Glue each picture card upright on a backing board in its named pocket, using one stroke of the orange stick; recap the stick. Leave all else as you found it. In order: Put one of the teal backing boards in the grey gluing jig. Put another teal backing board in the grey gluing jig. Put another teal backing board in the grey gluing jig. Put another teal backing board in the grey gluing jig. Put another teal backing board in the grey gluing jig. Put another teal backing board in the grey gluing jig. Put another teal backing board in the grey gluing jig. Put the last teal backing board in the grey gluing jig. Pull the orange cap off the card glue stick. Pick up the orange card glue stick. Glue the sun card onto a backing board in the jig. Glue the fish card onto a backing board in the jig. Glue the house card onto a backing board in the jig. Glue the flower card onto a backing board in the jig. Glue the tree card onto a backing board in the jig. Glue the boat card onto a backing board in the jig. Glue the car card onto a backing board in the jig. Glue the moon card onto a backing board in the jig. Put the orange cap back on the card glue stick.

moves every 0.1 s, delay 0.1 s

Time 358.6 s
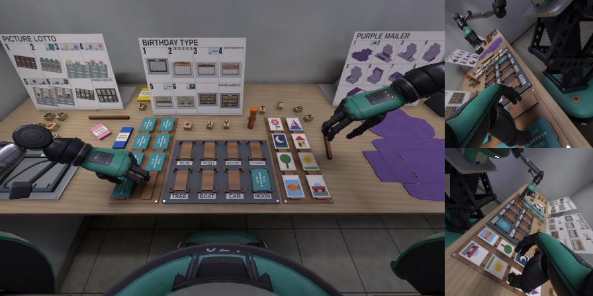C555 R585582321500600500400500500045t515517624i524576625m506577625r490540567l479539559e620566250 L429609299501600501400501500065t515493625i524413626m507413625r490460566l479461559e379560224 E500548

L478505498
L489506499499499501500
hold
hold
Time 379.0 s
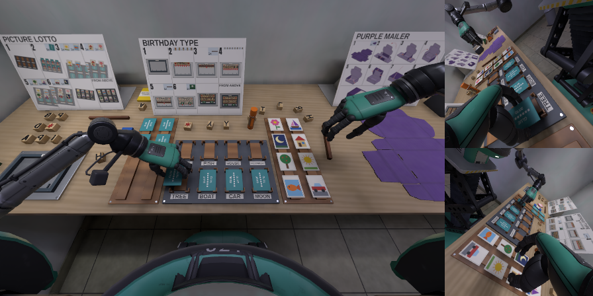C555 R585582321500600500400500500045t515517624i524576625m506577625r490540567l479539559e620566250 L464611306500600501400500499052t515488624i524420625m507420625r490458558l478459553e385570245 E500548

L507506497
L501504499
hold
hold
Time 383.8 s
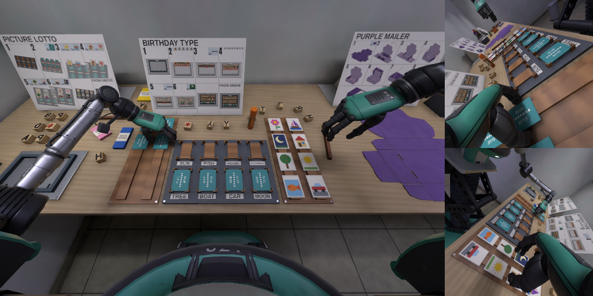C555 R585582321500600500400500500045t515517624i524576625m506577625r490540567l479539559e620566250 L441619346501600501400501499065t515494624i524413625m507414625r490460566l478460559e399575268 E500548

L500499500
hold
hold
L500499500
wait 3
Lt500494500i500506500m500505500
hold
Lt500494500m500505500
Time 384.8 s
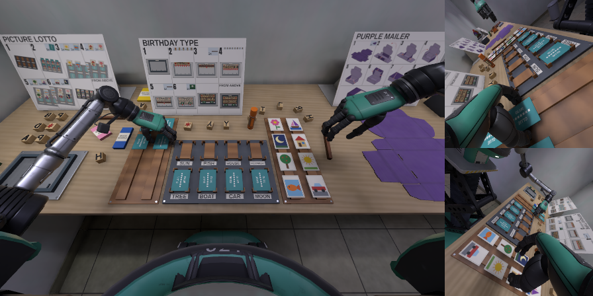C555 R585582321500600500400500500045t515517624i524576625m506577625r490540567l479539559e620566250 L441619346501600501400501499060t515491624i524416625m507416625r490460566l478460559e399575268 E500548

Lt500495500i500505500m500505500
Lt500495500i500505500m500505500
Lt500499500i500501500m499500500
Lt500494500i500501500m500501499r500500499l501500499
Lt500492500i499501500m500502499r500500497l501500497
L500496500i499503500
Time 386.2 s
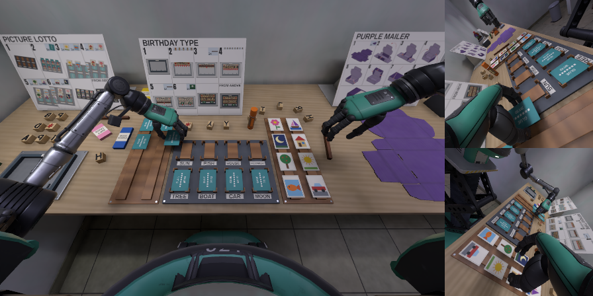C555 R585582321500600500400500500045t515517624i524576625m506577625r490540567l479539559e620566250 L458610344500600500400500499052t515487625i523420626m507420625r490460560l479459554e402576271 E500548

L558499493
L558499493r500499499
L558500492
L558499493
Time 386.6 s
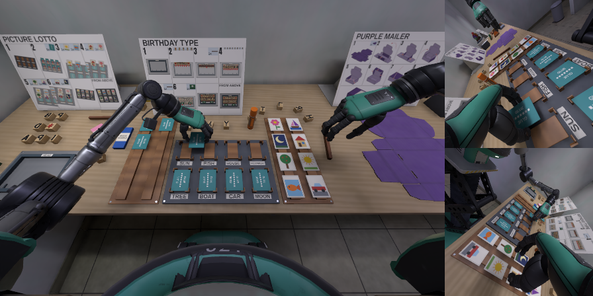C555 R585582321500600500400500500045t515517624i524576625m506577625r490540567l479539559e620566250 L481610341500600500400500499052t515487625i523420626m507420625r490459559l478459553e412580277 E500548

L558500493
L558499493500500499500
L558499492
L558499493
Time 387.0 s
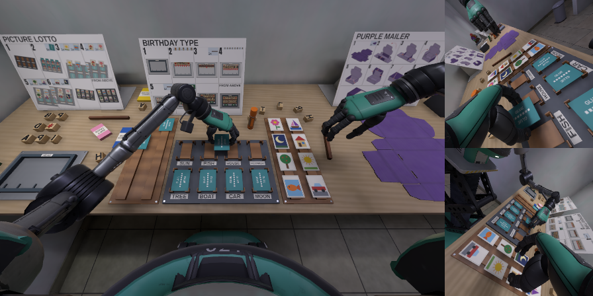C555 R585582321500600500400500500045t515517624i524576625m506577625r490540567l479539559e620566250 L504610339500600500400500499052t515487625i523420626m507420625r490459558l478459553e425582282 E500548

L558500493
L553501493
L542503494
L527505496
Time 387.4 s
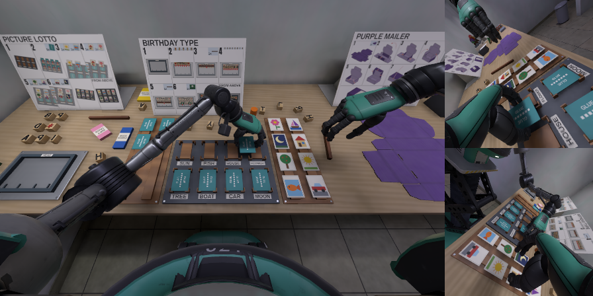C555 R585582321500600500400500500045t515517624i524576625m506577625r490540567l479539559e620566250 L527610336501600500400501499052t515487625i523420626m507420625r490459558l478459553e440582287 E500548

L513506499
L504506500
L501503500
hold
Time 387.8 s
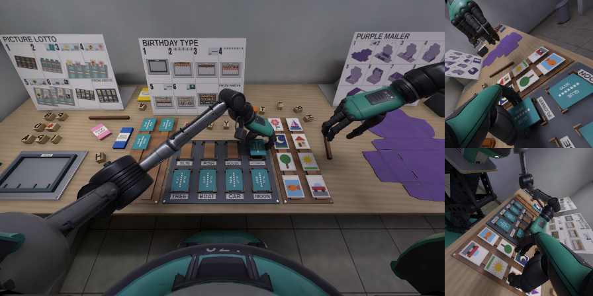C555 R585582321500600500400500500045t515517624i524576625m506577625r490540567l479539559e620566250 L535613335501600500400501499052t515487625i523420626m507420625r490459558l478459553e446582287 E500548

hold
hold
hold
L499505500
L498510500500501500500
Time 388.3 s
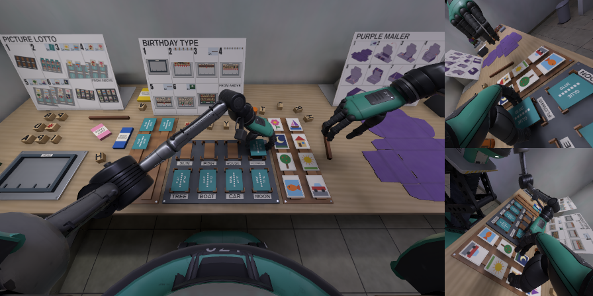C555 R585582321500600500400500500045t515517624i524576625m506577625r490540567l479539559e620566250 L535613335501600500400501499052t515487625i523420626m507420625r490459558l478459553e446582287 E500548

L498512500
L499509500
L500507500
L500505500
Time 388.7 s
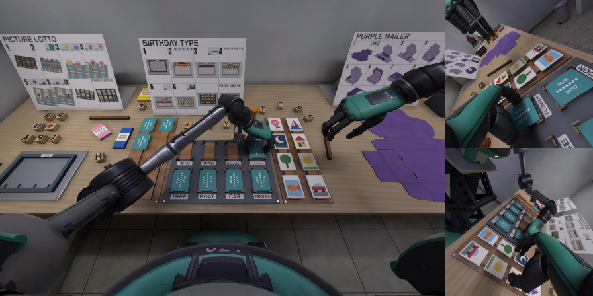C555 R585582321500600500400500500045t515517624i524576625m506577625r490540567l479539559e620566250 L534617335501600500400501500052t515487625i523420626m507420626r490459558l478459553e445583286 E500548

hold
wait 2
Lt500495500i500502500m499502500
L500499500t500498500i500501500m500501500
Lt500501500i500499500m500499500
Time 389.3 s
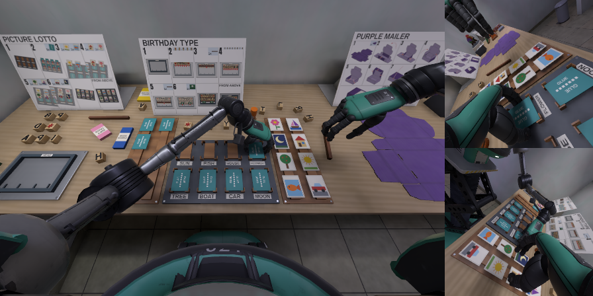C555 R585582321500600500400500500045t515517624i524576625m506577625r490540567l479539559e620566250 L534618335501600500400501500053t515487625i523420626m506420626r490459558l478459553e445583286 E500548

L500498500t500501500i500499500
L500493499t500502500i500498500m500498500
L498487499t500503500i500497500m500497500
L490480501t500505500i500495500m500494500r500500501l500500501
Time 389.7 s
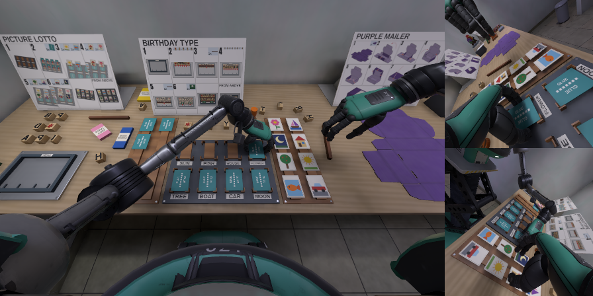C555 R585582321500600500400500500045t515517624i524576625m506577625r490540567l479539559e620566250 L534616335501600500400501500056t515489625i523418626m506418626r490459558l478459553e445583286 E500548

L479478502t500504500r500500502
L464484504m500497500l501503503
L451494505r500500502l501502504
L444500505r500500502
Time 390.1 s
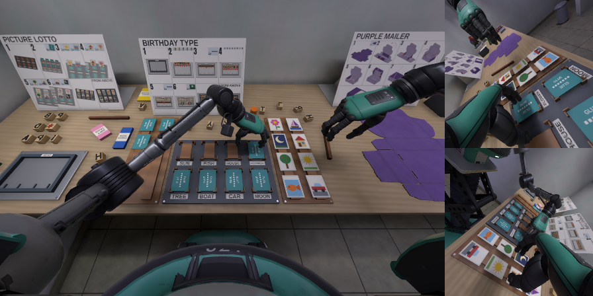C555 R585583321500600500400500500045t515517624i524576625m506577625r490540567l479539559e619566250 L524609336501600501400501500065t515493625i523414626m506413626r490459560l479460555e440582287 E500548

L442501505l500500503
L443500505r500500502
L443500505l500500502
L443500506r499500502
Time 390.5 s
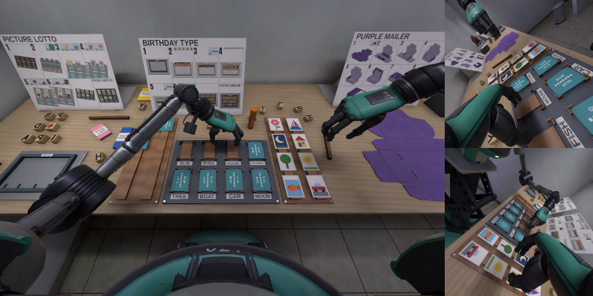C555 R585582321500600500400500500045t515517624i524576625m506577625r490540567l479539559e620566250 L501609338501600501400501500065t515494625i523414626m506413626r490459563l479461559e424583282 E500548

L444500506r499500502
L444500505
L444500505500500501500
L443500506r500501501
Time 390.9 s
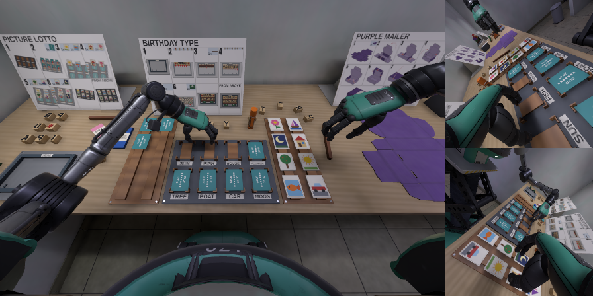C555 R585582321500600500400500500045t515517624i524576625m506577625r490540567l479539559e620566250 L479609340501600501400501500065t515494625i523414626m506413626r490459565l479461560e411580276 E500548

L443500505
L443500505
L444500505
L443500506
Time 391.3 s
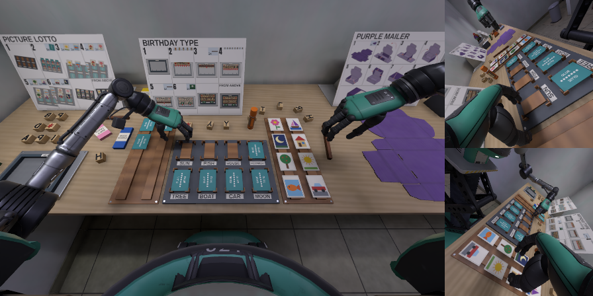C555 R585582321500600500400500500045t515517624i524576625m506577625r490540567l479539559e620566250 L456610342501600501400501500065t515494625i523414626m506413626r490460566l479461560e401577270 E500548

L444500506
L444500505
L445500505
L453500504
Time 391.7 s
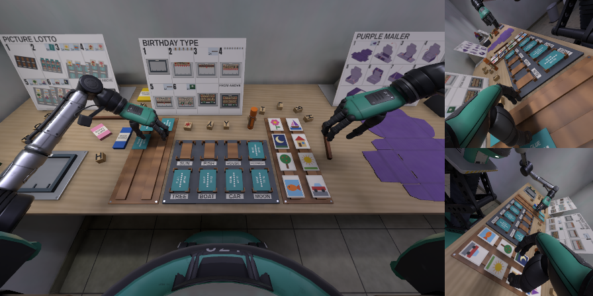C555 R585582321500600500400500500045t515517624i524576625m506577625r490540567l479539559e620566250 L434610344501600501400501500065t515494625i523414626m506413626r490460566l479461560e395572267 E500548

L464502504
L479504502
L490505501
hold
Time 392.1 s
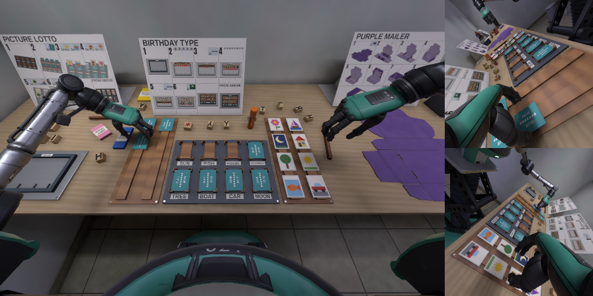C555 R585582321500600500400500500045t515517624i524576625m506577625r490540567l479539559e620566250 L421611346501600501400501500065t515494625i523414626m506413626r490460566l479461560e393569267 E500548

L500502500
hold
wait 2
L500506500
L501513500
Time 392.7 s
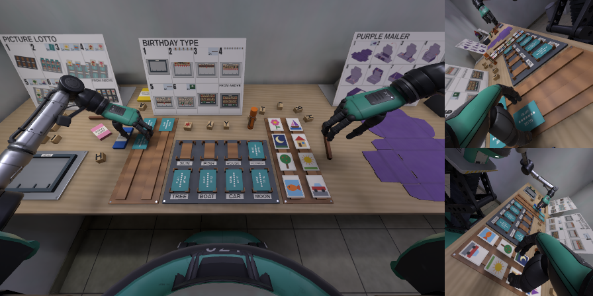C555 R585582321500600500400500500045t515517624i524576625m506577625r490540567l479539559e620566250 L420611346501600501400501500065t515494625i523414626m506413626r490460566l479461560e393569267 E500548

L501516500
L501514500
L500510500
L500506499
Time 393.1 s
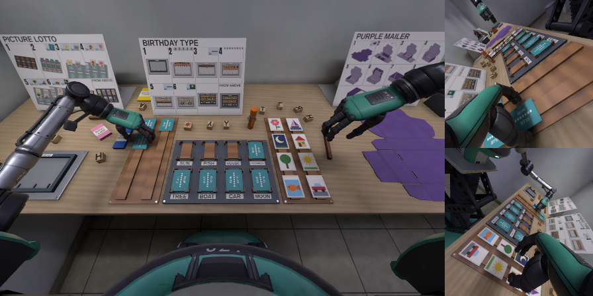C555 R585582321500600500400500500045t515517624i524576625m506577625r490540567l479539559e620566250 L421617346501600500400501500065t515494625i523414626m506413626r490460566l479461560e394571267 E500548

L500502500
hold
L500500500
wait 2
Lt500496500i500504500m500505500
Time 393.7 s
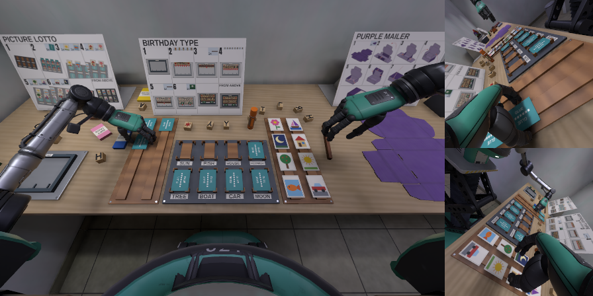C555 R585582321500600500400500500045t515517624i524576625m506577625r490540567l479539559e620566250 L421619346501600501400501500065t515494625i523414626m506413626r490460566l479461560e395572267 E500548

hold
Li500504500m500505500
Lt500496500i500504500m500506500
Li500505500m500506500
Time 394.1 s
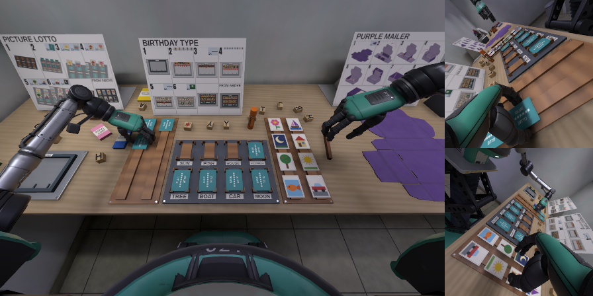C555 R585582321500600500400500500045t515517624i524576625m506577625r490540567l479539559e620566250 L421619346500600501400500500057t515490625i523418626m506418626r490460566l479461560e395572267 E500548

Lt500496500i500505500m500506500
Lt500501500i500505500m500500499
Lt500497500i500501500m500502499
Lt500492500i500502500m500504499r500500498l500500498
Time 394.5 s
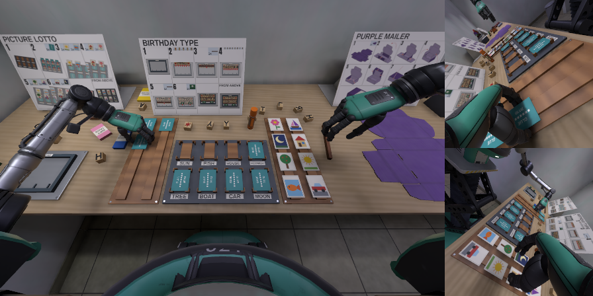C555 R585582321500600500400500500045t515517624i524576625m506577625r490540567l479539559e620566250 L421619346500600501400500500054t515490625i524422626m506421626r490460566l479461560e395572267 E500548

Lt501492499i500501499r500500497l501500497
L500496500t501492499i500502499
L500490500i500503499r500500497l501499497
L505482499i500503500r500500497
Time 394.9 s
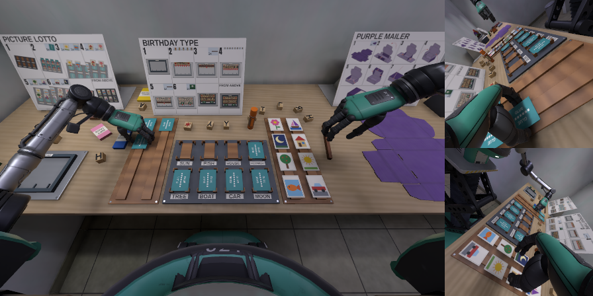C555 R585582321500600500400500500045t515517624i524576625m506577625r490540567l479539559e620566250 L421618346500600501400500500052t515489624i524421625m506422626r490460563l479461557e394571267 E500548

L515477498m500505499l500500498
L529480497r500499498l500500498e498498500
L544489495
L554497493
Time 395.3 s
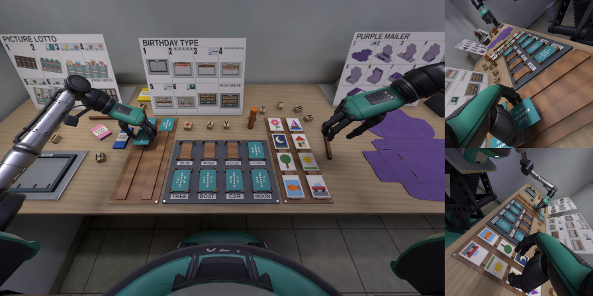C555 R585582321500600500400500500045t515517624i524576625m506577625r490540567l479539559e620566250 L428610345500600501400500500052t515489624i524421625m507422626r490459560l479460554e394570267 E500548

L558500492500500500500t500493500r500499498l500499499
L557500493
L557500493
L557499493
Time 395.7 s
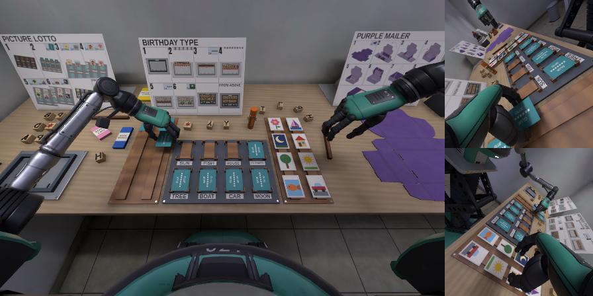C555 R585582321500600500400500500045t515517624i524576625m506577625r490540567l479539559e620566250 L451610342500600501400500500052t515489624i524421625m507422625r490458558l478459553e397574268 E500548

L557499493
L557499493
L557500493
L557500493
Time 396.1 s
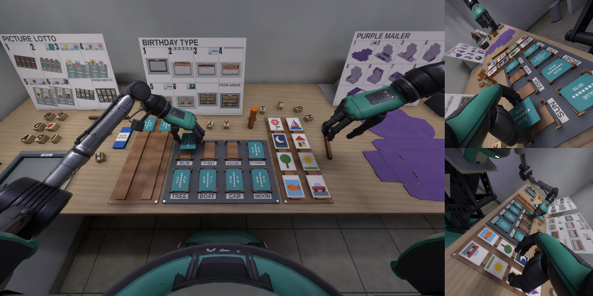C555 R585582321500600500400500500045t515517624i524576625m506577625r490540567l479539559e620566250 L474610339500600501400500500052t515489624i524421625m507422625r490458558l478459553e406579273 E500548

L557499493
L557499493
L557499493
L551501493
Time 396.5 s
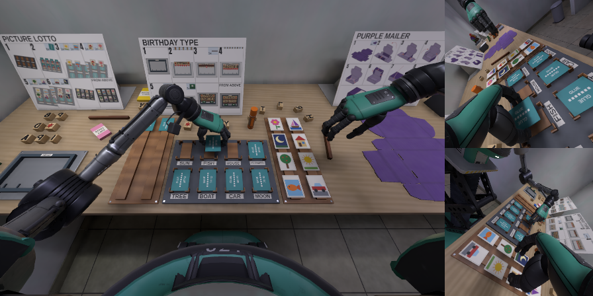C555 R585582321500600500400500500045t515517624i524576625m506577625r490540567l479539559e620566250 L497610337500600501400500500052t515489624i524421625m507422625r490458558l478459553e417582278 E500548

L541502494
L527504496
L514506498
L505505499
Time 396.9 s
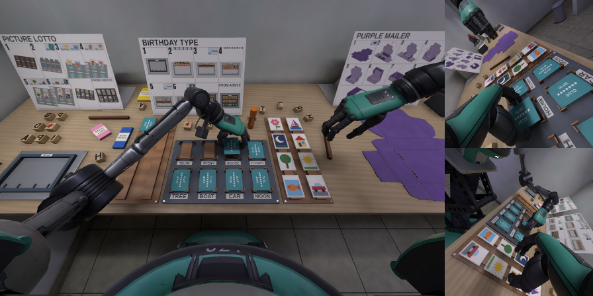C555 R585582321500600500400500500045t515517624i524576625m506577625r490540567l479539559e620566250 L512611335500600501400500500052t515489624i524421625m507422625r490458558l478459553e428583282 E500548

L501503500500500499500
L500501500
hold
hold
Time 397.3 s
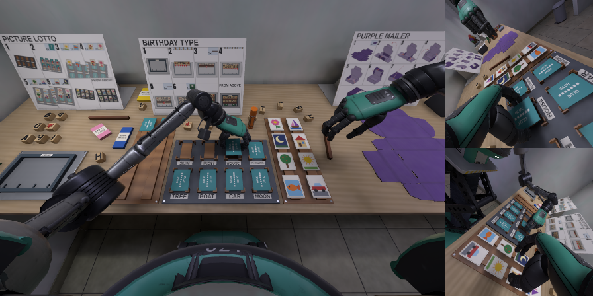C555 R585582321500600500400500500045t515517624i524576625m506577625r490540567l479539559e620566250 L512612335501600501400501500052t515489624i524421625m507422625r490458558l478459553e429584282 E500548

hold
L499505500500501500500
L499510500500502500500
L499513500
L500510500
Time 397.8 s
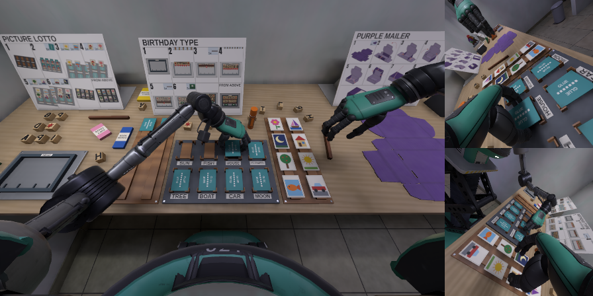C555 R585582321500600500400500500045t515517624i524576625m506577625r490540567l479539559e620566250 L512615335501600501400501501052t515489624i524421625m507422625r490458558l478459553e429584282 E500548

L500507500
L500505500
hold
hold
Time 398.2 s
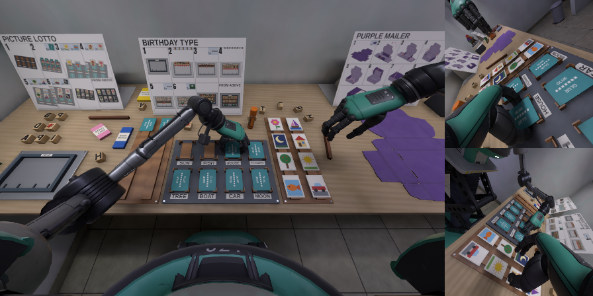C555 R585582321500600500400500500045t515517624i524576625m506577625r490540567l479539559e620566250 L512618335501600501400501501052t515489624i524422625m507422625r490458558l478459553e429585281 E500548

hold
Lt500497500i500501500m500502500
L499499500t500501500i500501500m500501500
Li500499500m500499500
L500498500t500502500i500498500m500498500
L500494500t500502500i500497500m500498500
L499487501t500503500i500497500m500497500
L492480504t500504500i500494500m500493500r500500502l500500502
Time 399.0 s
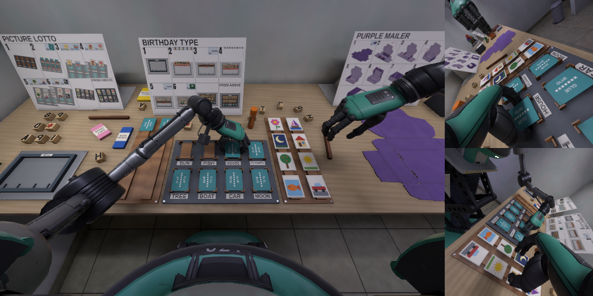C555 R585582321500600500400500500045t515517624i524576625m506577625r490540567l479539559e620566250 L512617335500600501400500502056t515491625i524419625m507420626r490458558l478459553e429585281 E500548

L482478509t500502500
L467485515r500503504l501502503
L456493521r500503504l501502503
L450499524r500502504l501501503
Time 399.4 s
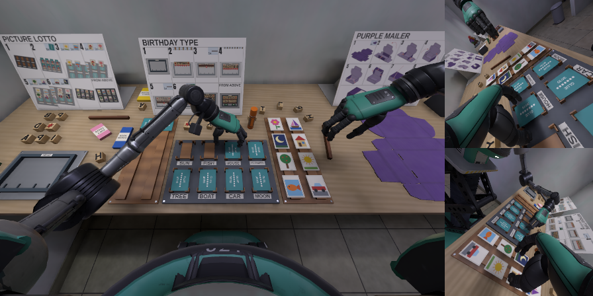C555 R585582321500600500400500500045t515517624i524576625m506577625r490540567l479539559e620566250 L505610338501600501400501501065t515493625i524414625m507413626r490459560l478459555e425582283 E500548

L449500525l500500503
L450500524500499500500
L450500524r500499501
L450500524r500499501
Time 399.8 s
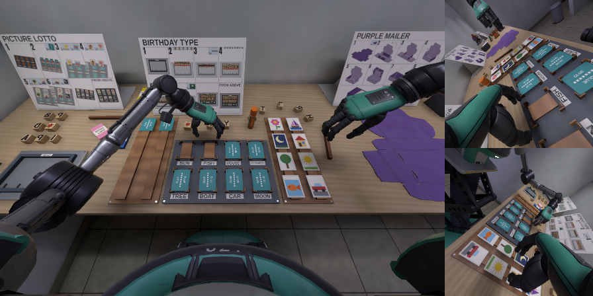C555 R585582321500600500400500500045t515517624i524576625m506577625r490540567l479539559e620566250 L485609348501600501400501501065t515493624i524414625m507413626r490461564l478461559e417579282 E500548

L449500524r500499501
L450500524r500500501
L449500524r500500501
L450500525
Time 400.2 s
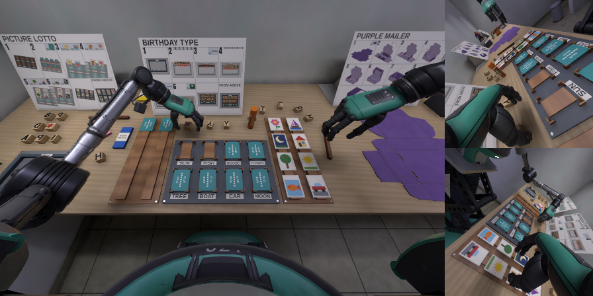C555 R585582321500600500400500500045t515517624i524576625m506577625r490540567l479539559e620566250 L465610357501600501400501501065t515493624i524414625m507413626r490460565l478461559e413574283 E500548

L451500524501499501500
L459500520
L468501515
L481503509500500500500
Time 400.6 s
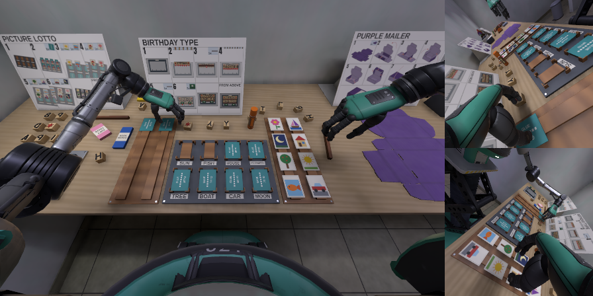C555 R585582321500600500400500500045t515517624i524576625m506577625r490540567l479539559e620566250 L446610367501600501400501500065t515493624i524414625m507413626r490460566l478461559e412568288 E500548

L491504504
L497503502
hold
hold
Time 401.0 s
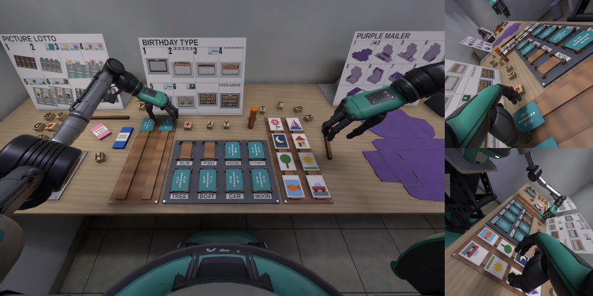C555 R585582321500600500400500500045t515517624i524576625m506577625r490540567l479539559e620566250 L441611369501600501400501500065t515493624i524414625m507413626r490460566l478461559e413565290 E500548

hold
hold
L501506500500499501500
L502513500
L502516500
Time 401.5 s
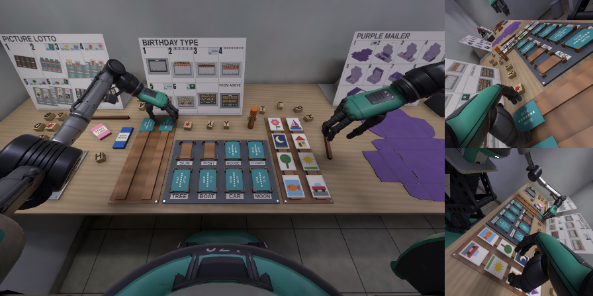C555 R585582321500600500400500500045t515517624i524576625m506577625r490540567l479539559e620566250 L441613369500600501400500499065t515493624i524414625m507413626r490460566l478461559e414565290 E500548

L501514500
L500510500
L500507500
hold
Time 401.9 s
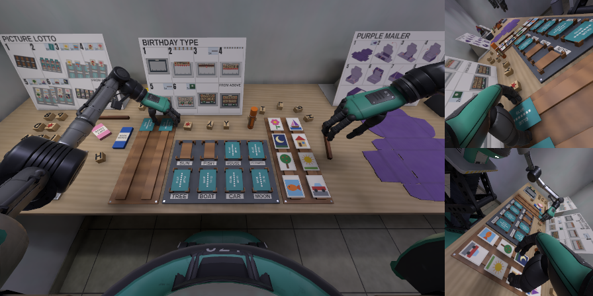C555 R585582321500600500400500500045t515517624i524576625m506577625r490540567l479539559e620566250 L441618369500600501400500499065t515493624i524414625m507413626r490460566l478461559e415567290 E500548

hold
hold
Lt500495500i500505500m500505500
hold
Li500505500m500505500
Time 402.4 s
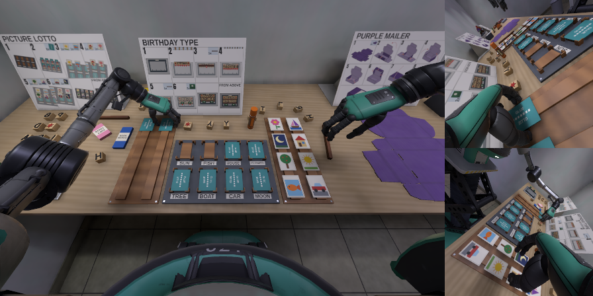C555 R585582321500600500400500500045t515517624i524576625m506577625r490540567l479539559e620566250 L441618370500600501400500499064t515493625i524414625m507413626r490460566l478461559e415567290 E500548

Lt500496500i500505500m500505500
Lt500496500i500505500m500506500
Lt500501500i500505500m500506500
Lt500498500i500501500m500501499
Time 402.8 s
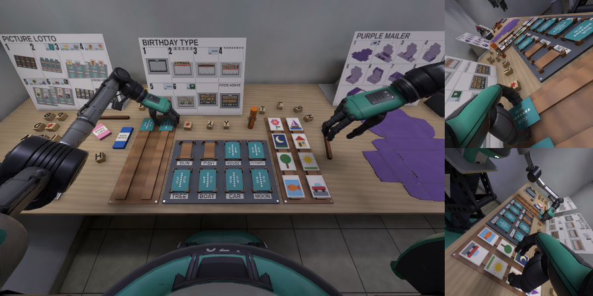C555 R585582321500600500400500500045t515517624i524576625m506577625r490540567l479539559e620566250 L441618370500600501400500499054t515489625i524420626m507420626r490460566l478461559e415567290 E500548

Lt500492500i499502500m500502499r500499498l501500499
L500496499r500500497l501500497
L500489499
L504482496i500503499m500503499r500500497
